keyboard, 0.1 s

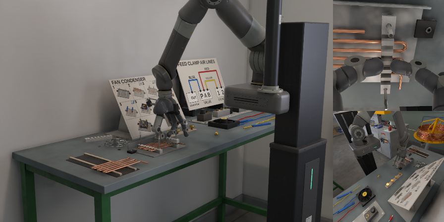R 2 425 1667, 4 100 4, 66 -6 75, 8, tips 0 -19 158, 30 97 176, 0 13 161, -30 94 176. Base. Camera 466, 0 18 98, 100 0 0

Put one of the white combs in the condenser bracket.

> a1 f3 s1 x8
